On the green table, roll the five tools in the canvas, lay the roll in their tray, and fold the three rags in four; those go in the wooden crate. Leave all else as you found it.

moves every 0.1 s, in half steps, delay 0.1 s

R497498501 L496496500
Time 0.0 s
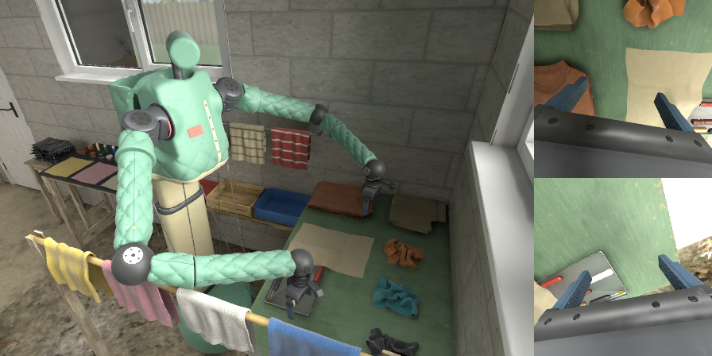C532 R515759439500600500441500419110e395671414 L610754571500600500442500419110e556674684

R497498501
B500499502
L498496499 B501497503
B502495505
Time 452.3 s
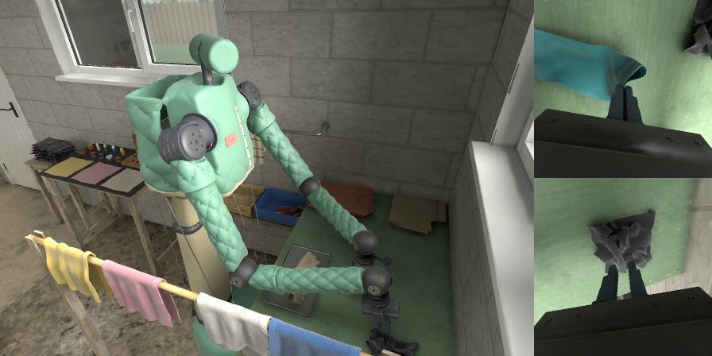C532 R585767420521597487590476463018e461749473 L582774476504600495448497415003e538736597

L516484533488500502500
L518486534488500502500
L519488537488500503500
L520492539488500503500
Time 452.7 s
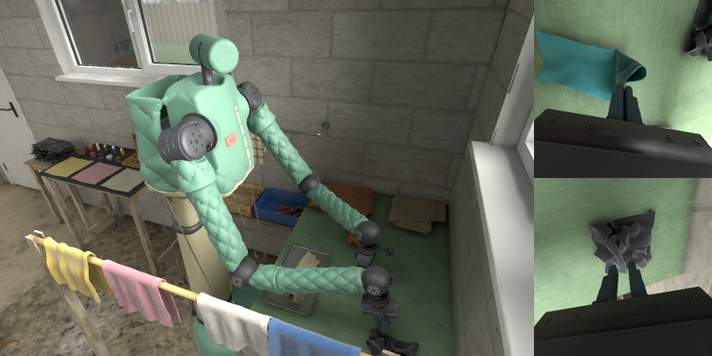C532 R585767420521597487590476463018e461749473 L585772481502599487448490415003e537737604

L521492537488500502500
L511494524
L502496510
hold
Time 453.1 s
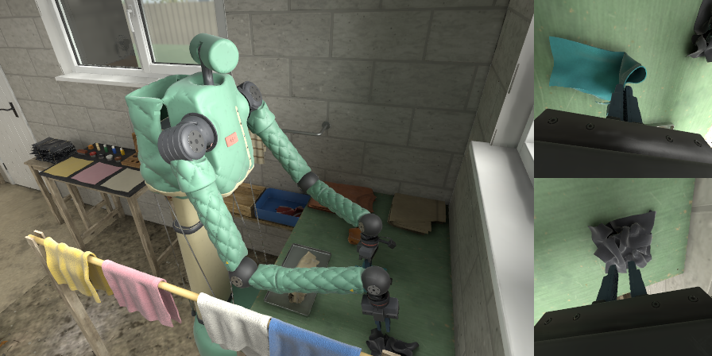C532 R585767420521597487590476463018e461749473 L589771487501598481448484416003e537738611

hold
hold
hold
L497496503
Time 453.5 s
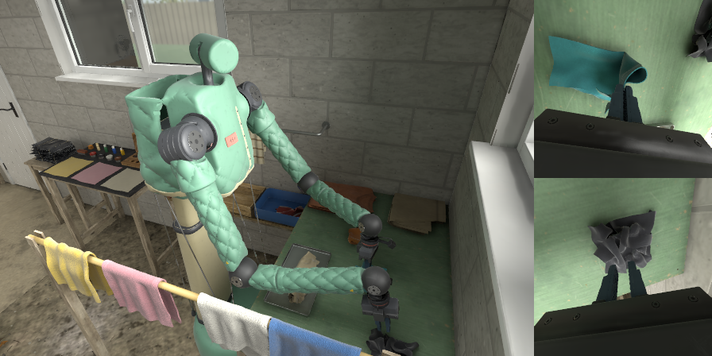C532 R585767420521597487590476463018e461749473 L589771487501598481448485416003e537738611

L496494505
hold
hold
L499498502
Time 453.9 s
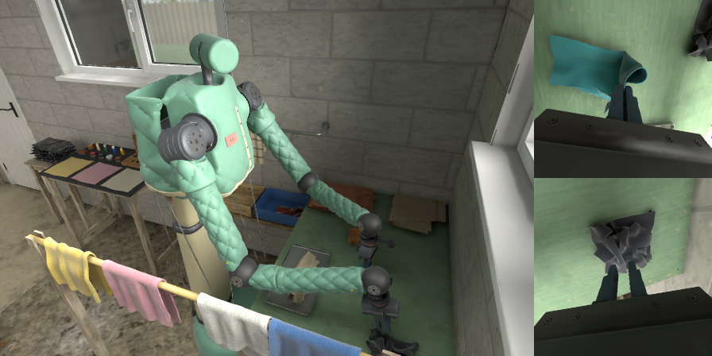C532 R585767420521597487590476464018e461749473 L588771487501598481448485416003e537739612

hold
hold
hold
hold
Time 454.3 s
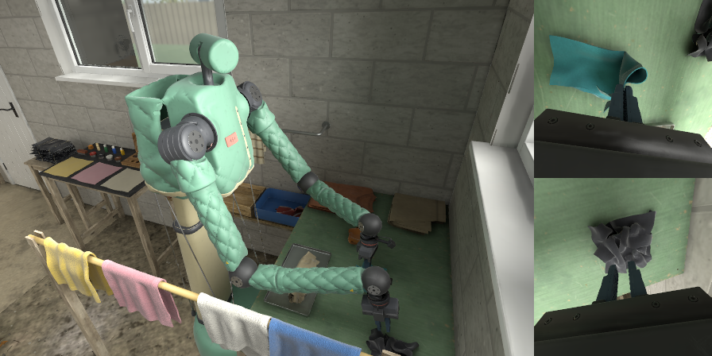C532 R585767420521597487590476463018e461749473 L588771487501598481448485416003e537739612

hold
hold
hold
hold
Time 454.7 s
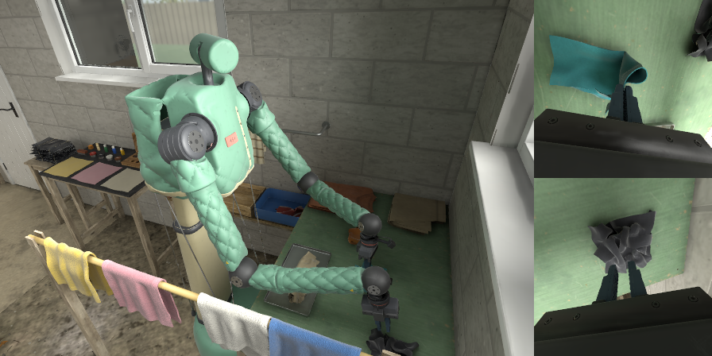C532 R585767420521597487590476463018e461749473 L588771487501598481448485416003e537739612

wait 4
L505498519492500503500
L513500536484500506500
L517504547481500509500
L515504541481500509500
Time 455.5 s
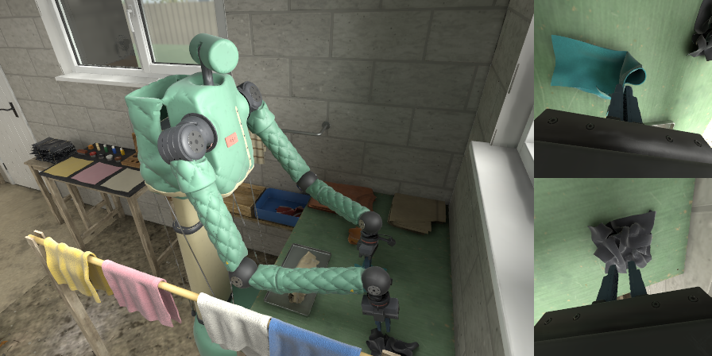C532 R585767420521597487590476464018e461749473 L590772492498597475448478417003e535740619

L514506539483500510500
L514506534483500508500e495502533
L511508531486500507500
L509510530486500507500
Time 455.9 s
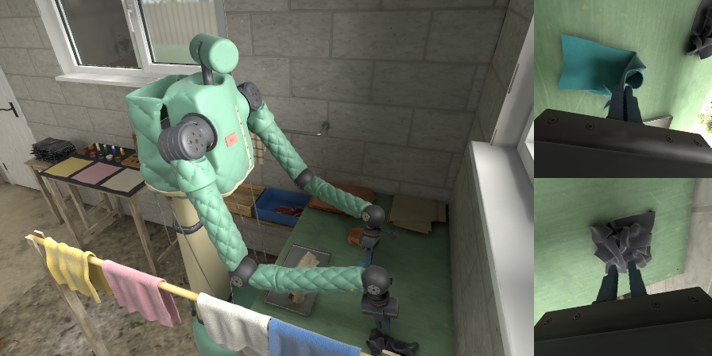C532 R585767420521597487590476463018e461749473 L593773498493593465450466420003e533741625

L509512530488502508500
L507516529488502508500
L507516525489502506500
L507518525489500506500
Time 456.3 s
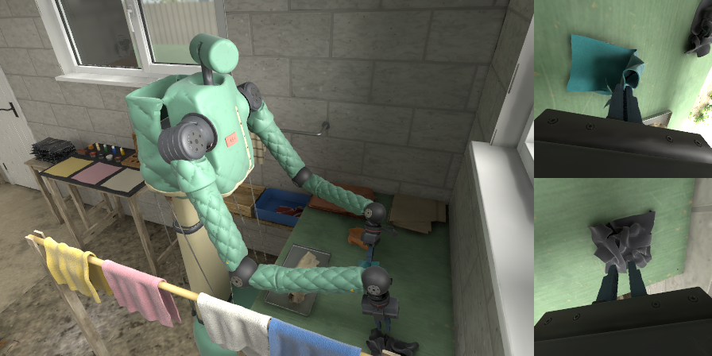C532 R585767420521597487590476464018e461749473 L595776504487589456451456424003e530742631

L505520524489500506500
L502520520489500506500
L502512512
L498502504497500501500
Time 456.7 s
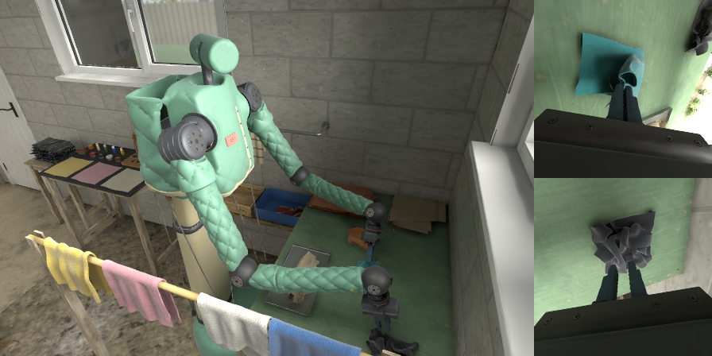C532 R585767420521597487590476464018e461749473 L597781509483584449454447429003e526743636

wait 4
L498498499
hold
hold
L498496499
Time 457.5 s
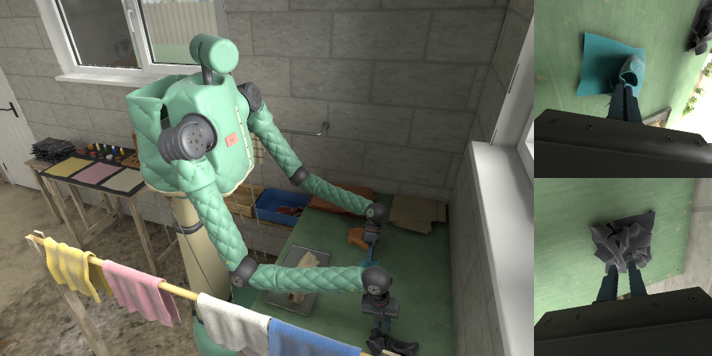C532 R585767420521597487590476464018e461749473 L597781509483584448454447429003e526743636

hold
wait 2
L498504510497502503500
L496512520494502504500
L497514523493500506500
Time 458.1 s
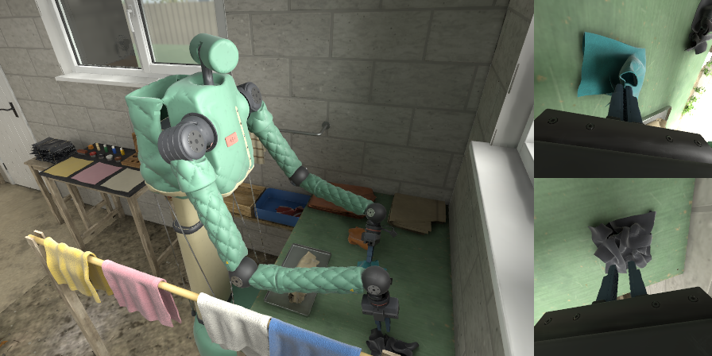C532 R585767420521597487590476464018e461749473 L597782510481583447454445430003e526743636

L500512520492500503500
L502512516492502503500
L502514512494502504500
L503512508497500503500
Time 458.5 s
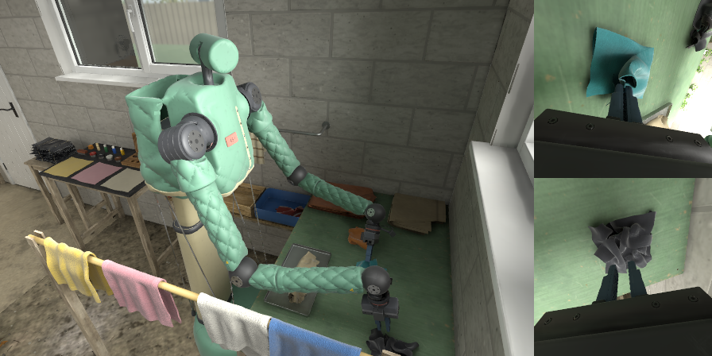C532 R585767420521597487590476464018e461749473 L597786514478579443455440434003e524744639

L504510506497500503500
L507510503497500501500
L511510500496500500500
L512510498
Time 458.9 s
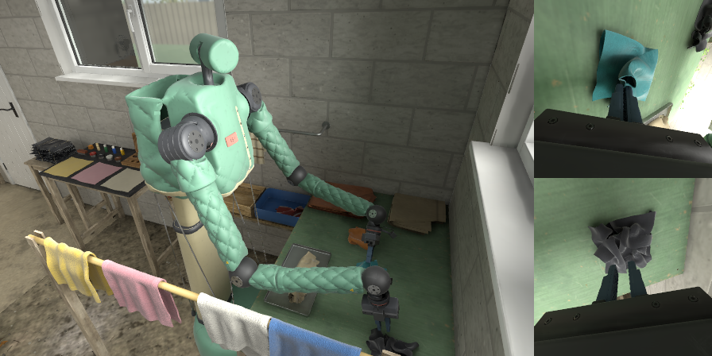C532 R585767420521597487590476464018e461749473 L599789515477578441456438435003e523744639

L512508497497500501500
L513508495
L513508495
L514508493
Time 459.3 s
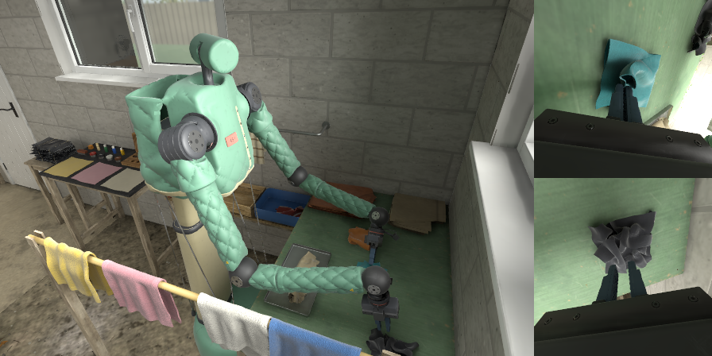C532 R585767420521597487590476464018e461749473 L602791514477577440456437436003e525744637

L514506493
L509502495
hold
L499498502
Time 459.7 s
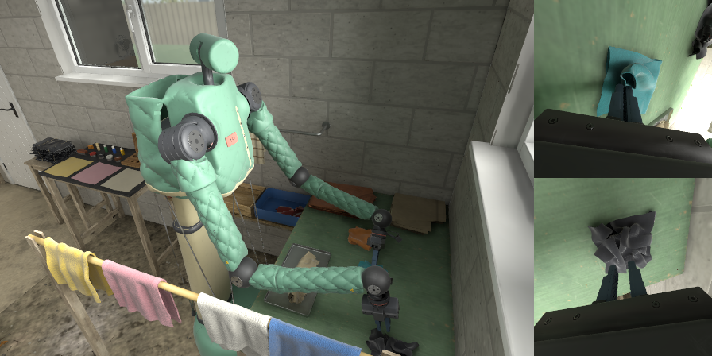C532 R585767420521597487590476464018e461749473 L604793513477577440456437436003e526744635

hold
hold
hold
L497498501500500500516
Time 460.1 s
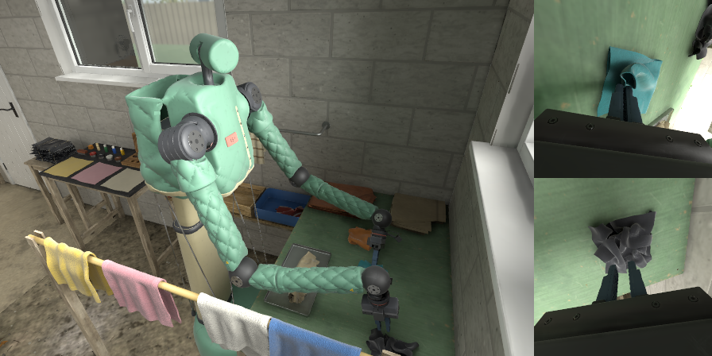C532 R585767420521597487590476464018e461749473 L604793513477577440456437436003e526744635

hold
hold
L498496499
hold
hold
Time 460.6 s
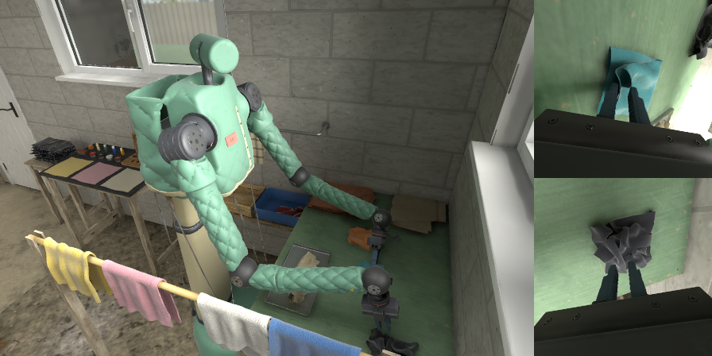C532 R585767420521597487590476464018e461749473 L604793513477577440456437436019e526744635

hold
hold
L506490516501498498500
L513482530502498496500
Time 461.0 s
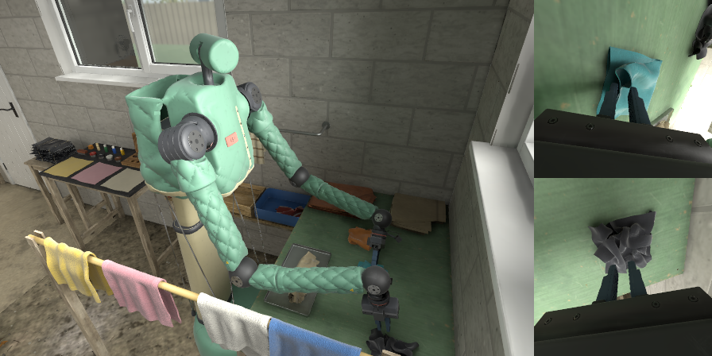C532 R585767420521597487590476464018e461749473 L604793513477577440456437436019e526744635

L516476533504498495500
L510474522506500496500
L505472513511498494500
L501470507518496493500
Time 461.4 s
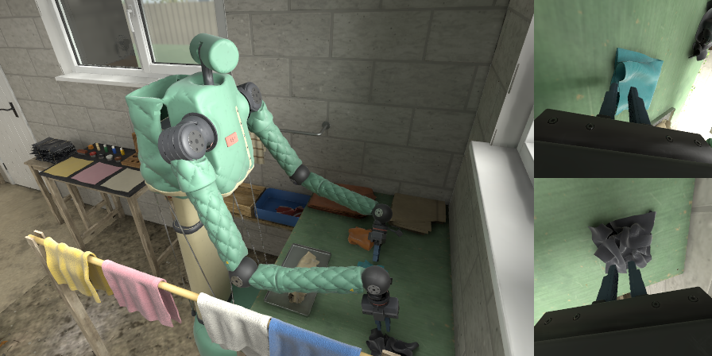C532 R585767420521597487590476464018e461749473 L607789518479579442455440434019e528742639

L497466503524496491500
L497462503524496489500
L494462504524498491500
L493464506524498491500
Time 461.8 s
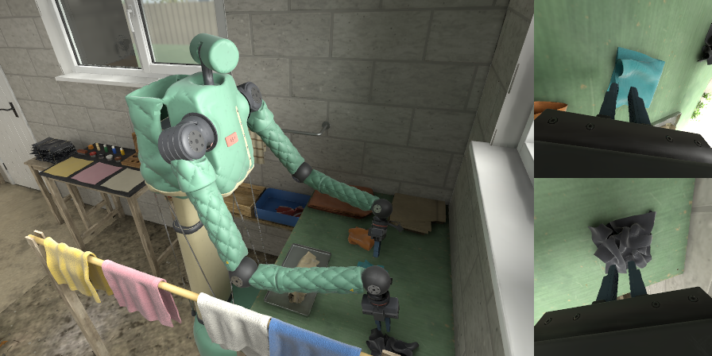C532 R585767420521597487590476464018e461749473 L607783519486588454454453424019e531740640

L488466502527496488500
L485466496530496485500
L473468482531496483500
L466468472531496483500
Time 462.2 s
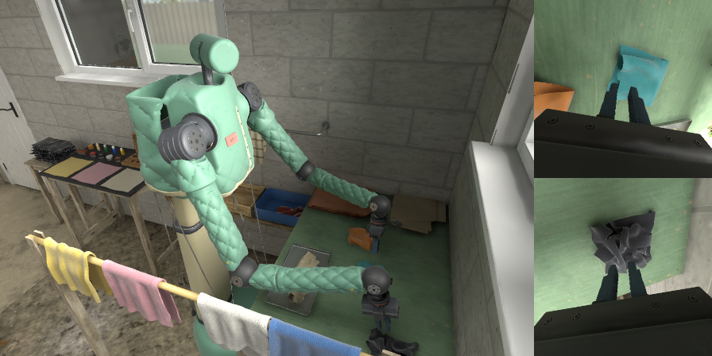C532 R585767420521597487590476464018e461749473 L605775520497597474453476415019e538736638

L458470467531496483500
L457470464529496484500
L470480474518498488500
hold
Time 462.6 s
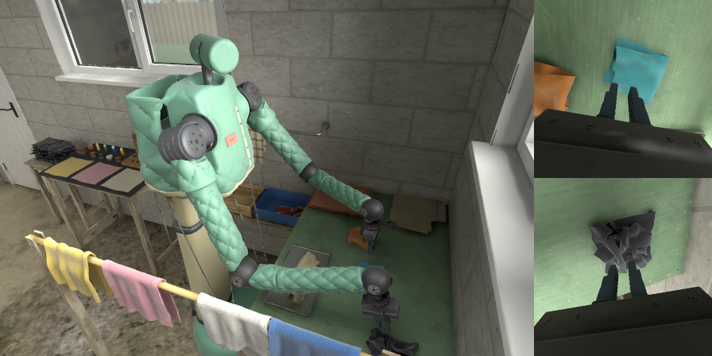C532 R585767420521597487590476464018e461749473 L597770513509599494454499411019e541735629

L498496504502500501500
L498498504
L499498502
hold
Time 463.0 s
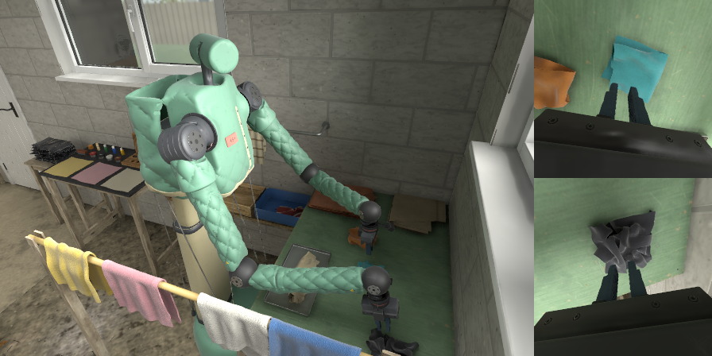C532 R585767420521597487590476464018e461749473 L597769512510599496454501411019e541735629

hold
Le490508483
Le466526468
Le446538453
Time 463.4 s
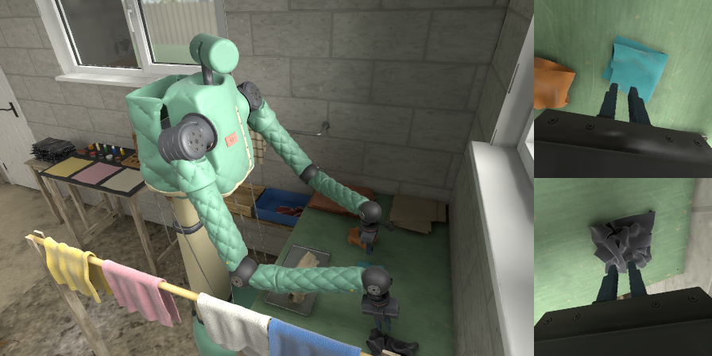C532 R585767420521597487590476463018e461749473 L597770512509599496454501411019e540736628

Le438542447
Le438538443
Le441534440
Le440530437
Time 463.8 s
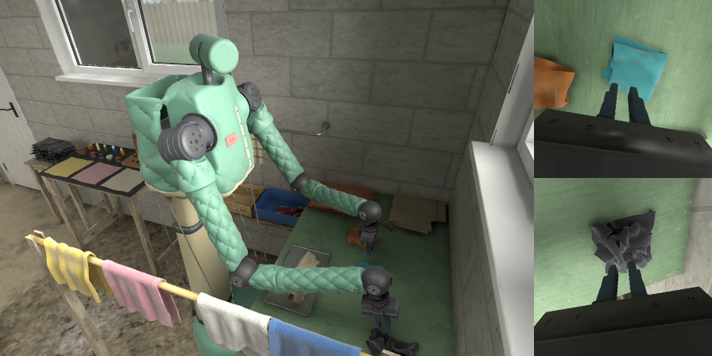C532 R585767420521597487590476463018e461749473 L597769512509599496454500411019e527744620

Le443524436
Le442520433
Le443518430
Le444514428
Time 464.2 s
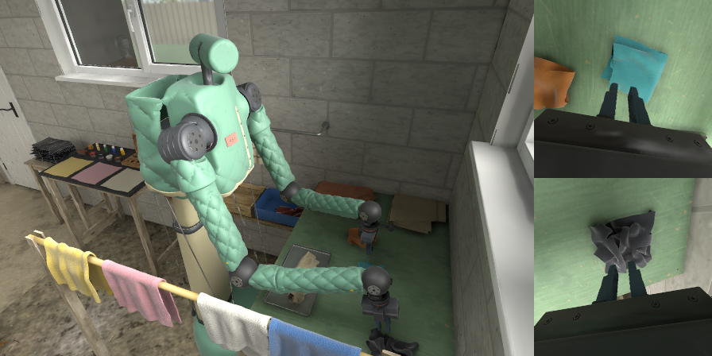C532 R585767420521597487590476463018e461749473 L597770512509599496454500411019e514750608

Le455508437
hold
hold
hold
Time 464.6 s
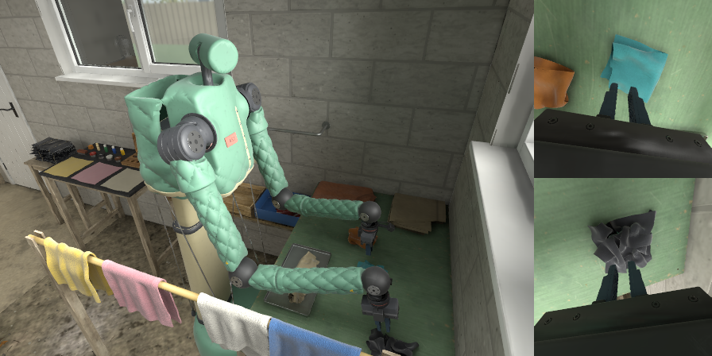C532 R585767420521597488590476463018e461749473 L596770512509599496454501411019e503753597

L508498517500514500522
L515500530502530501500
L522502540502536501500
L521502537502538501500
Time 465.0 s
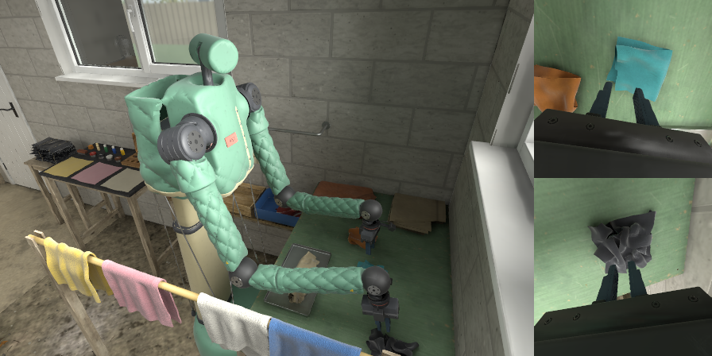C532 R585767420521597487590476463018e461749473 L599770516509600496442502418041e506753602

L520502539502538501500
L519502537502536501500
L521502537504536502500
L521500537504538502500
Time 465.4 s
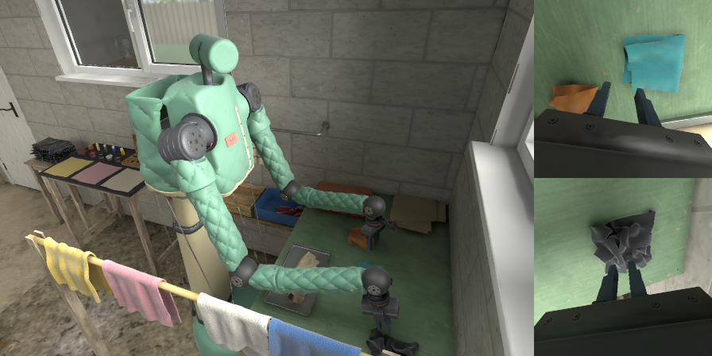C532 R585767420521597487590476463018e461749473 L604771524506600496421502439041e515750614

L522500540502538501500
L519502537501536503500
L519502537502536501500
L521502537502538501500
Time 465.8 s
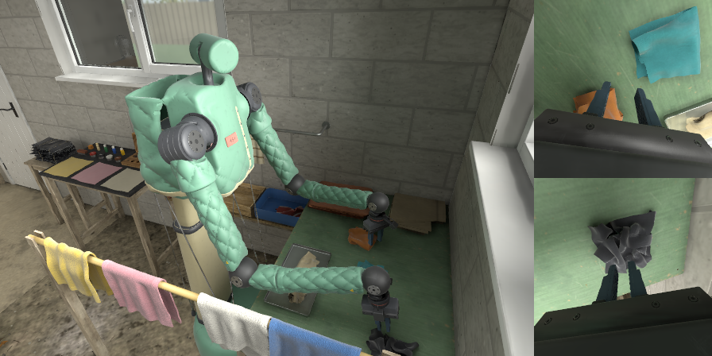C532 R585767420521597487590476463018e461749473 L608772531504600496408502460041e520748622

L521502537504538502500
L519500537504536502500
L519502537502536501500
L519500537502536501500
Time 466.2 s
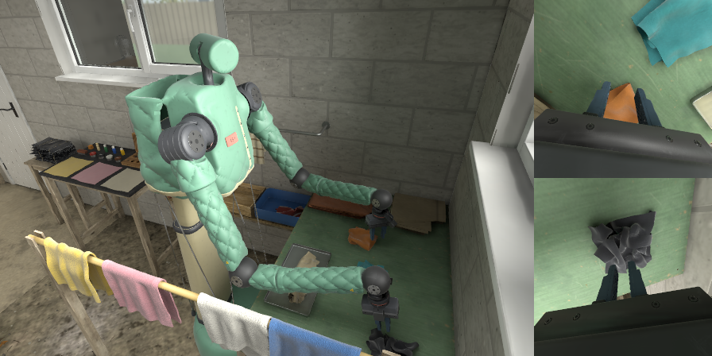C532 R585767420521597487590476464018e461749473 L613773539502600497401502489041e528743633

L519500537502538501500e530478526
L519500537502538501500
L519502537502536501500
L521502537504536502500
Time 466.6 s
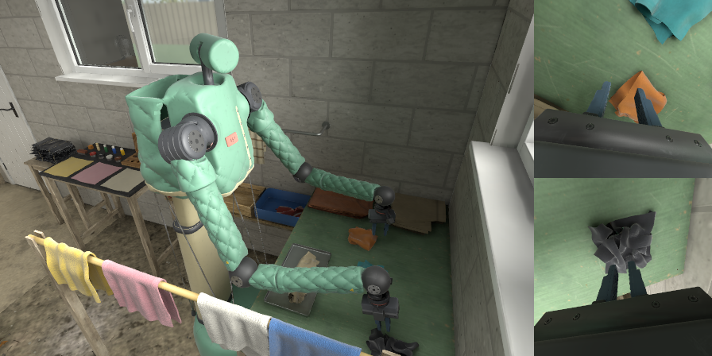C532 R585767420521597487590476464018e461749473 L617774546501600498401502513041e532740639

L521502537504536502500
L518500534502536501500
L510498522502522501500
L503498508
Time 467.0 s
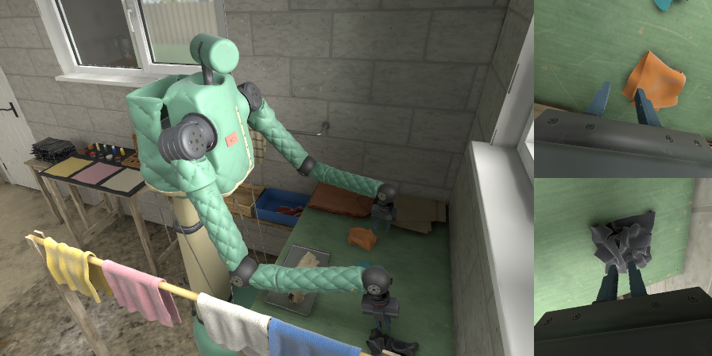C532 R585767420521597487590476464018e461749473 L622775553500600500408500538041e538734648

L498496499500502500500
hold
L496496498
hold
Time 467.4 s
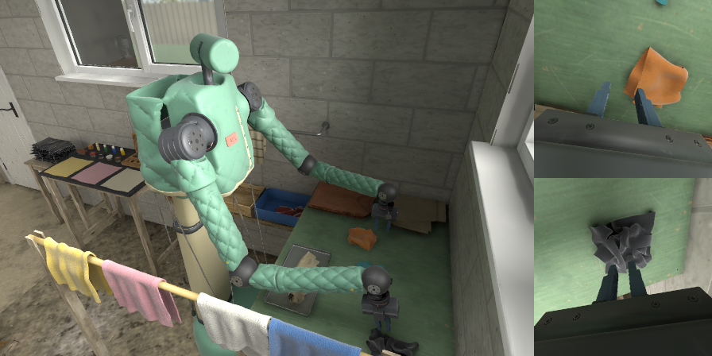C532 R585767420521597487590476464018e461749473 L622775554500600500408500539041e538733648

hold
Le495510476
Le478526456
L497498497e465538439
Le461538433
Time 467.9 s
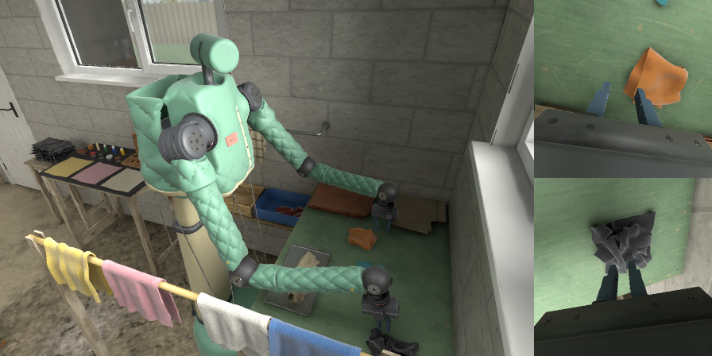C532 R585767420521597487590476464018e461749473 L622775554500600500408500539041e536736645

Le462536431
Le463530430
Le464528426
Le464524426
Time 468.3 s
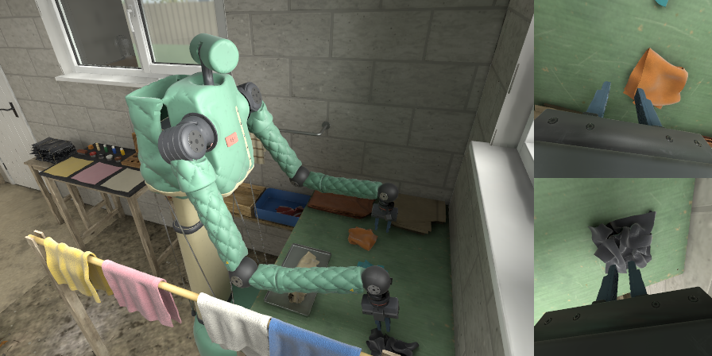C532 R585767420521597487590476464018e461749473 L622775553500600500408500539041e526744633

Le467522425
L497496501e470516424
Le470512422
Le473508421
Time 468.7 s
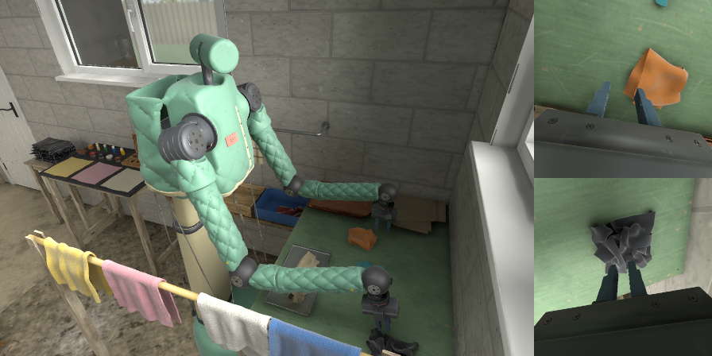C532 R585767420521597487590476464018e461749473 L622775553500600500408500539041e517749619

Le474506419
Le479502421
Le486500437
hold
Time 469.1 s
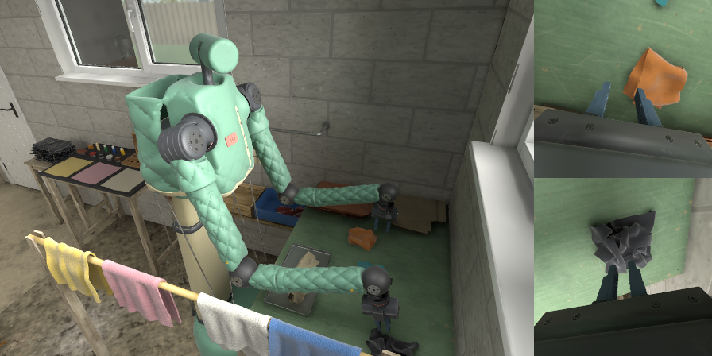C532 R585767420521597487590476463018e461749473 L622775553500600500408500539041e510752603

hold
hold
L490506533500500500506
L483514565
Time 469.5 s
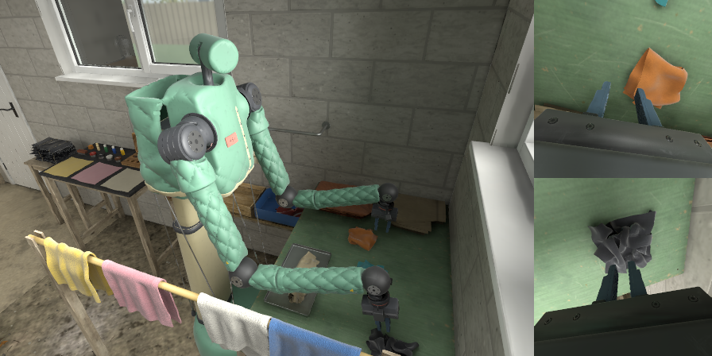C532 R585767420521597487590476464018e461749473 L622775553500600500408500539041e507752601

L479522580
L483520569
L483524554e485506524
L489524536
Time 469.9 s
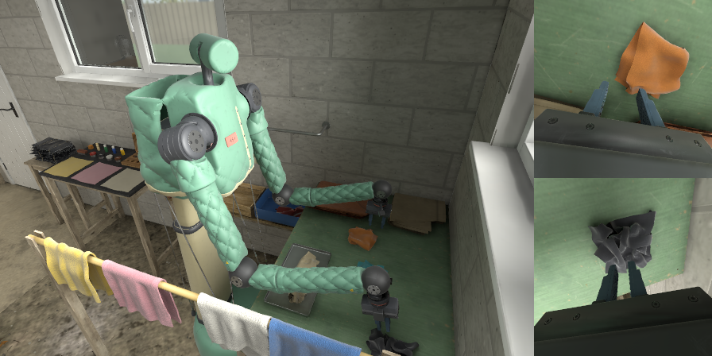C532 R585767420521597487590476463018e461749473 L618779566500600500408500539047e503754609

L491526520
L495526511
L495526507
L493528506
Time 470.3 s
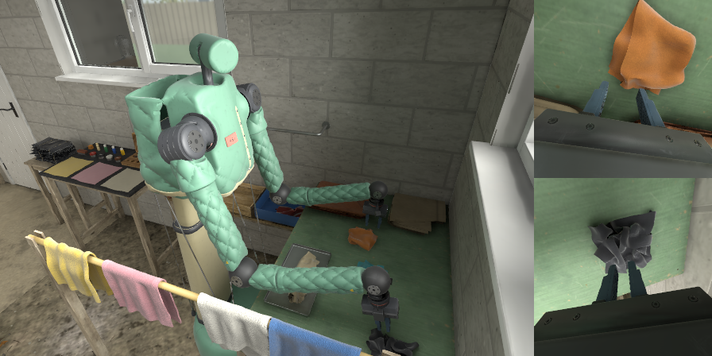C532 R585767420521597487590476463018e461749473 L617785572500600500408500539047e500756612

L494528504
L495530502
L497530501
L497530503
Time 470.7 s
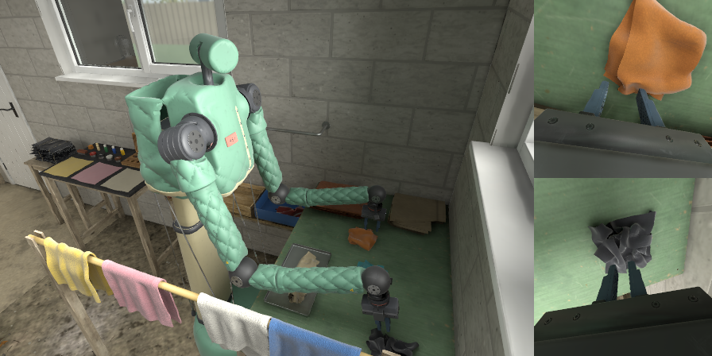C532 R585767420521597487590476464018e461749473 L616792573500600500408500539047e498756614

L499518502
hold
L500498500500500500497
L497500501500500500509
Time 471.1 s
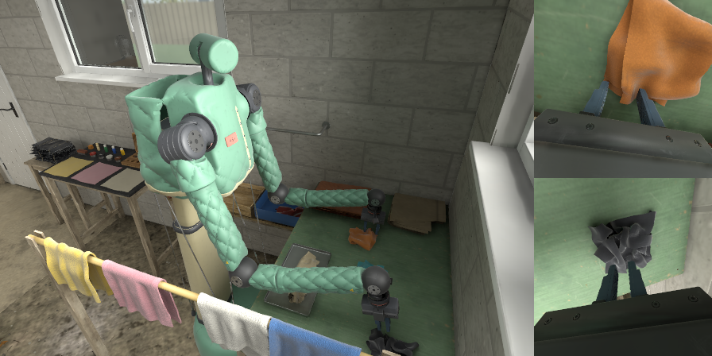C532 R585767420521597487590476464018e461749473 L616795573500600500408500539047e497756614

hold
hold
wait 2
L497498501498500499497
hold
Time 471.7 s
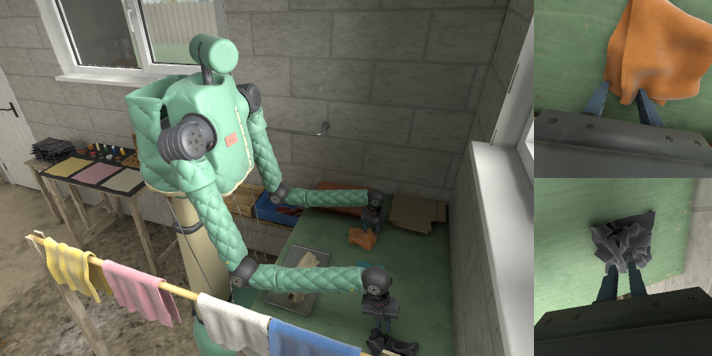C532 R585767420521597487590476464018e461749473 L616795573499600500408500539046e497756614

L498498499501500498497
L500498500501500498497
hold
L499498502500498500497
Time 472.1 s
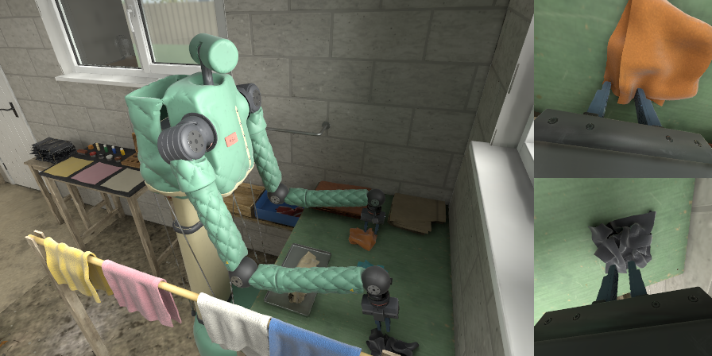C532 R585767420521597487590476464018e461749473 L616795573500600500408500539040e497756614

Le508498486
L497498501500500500497
hold
L498498499500500500497
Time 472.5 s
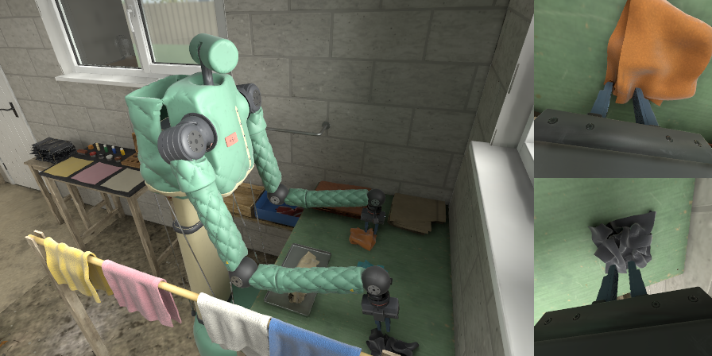C532 R585767420521597487590476464018e461749473 L616795573500600500408500538034e497756613

L500498500
L500498500500500500497
hold
L497498501498500499497
